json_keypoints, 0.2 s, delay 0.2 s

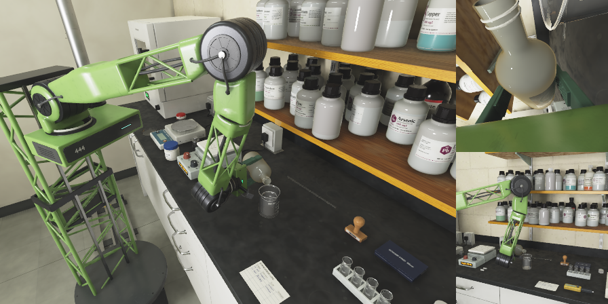R 699 283 120, 33 94 -2, 4 -4 -100, 72. Base. Camera 1022 -486 673, -44 74 -50, 87 49 -4
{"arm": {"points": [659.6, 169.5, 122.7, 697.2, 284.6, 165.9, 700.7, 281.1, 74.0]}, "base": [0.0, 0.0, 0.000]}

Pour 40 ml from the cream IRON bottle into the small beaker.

{"arm": {"points": [659.9, 169.2, 122.9, 697.5, 284.2, 162.4, 700.7, 281.0, 77.9]}, "base": [0.1, 0.1, 0.000]}
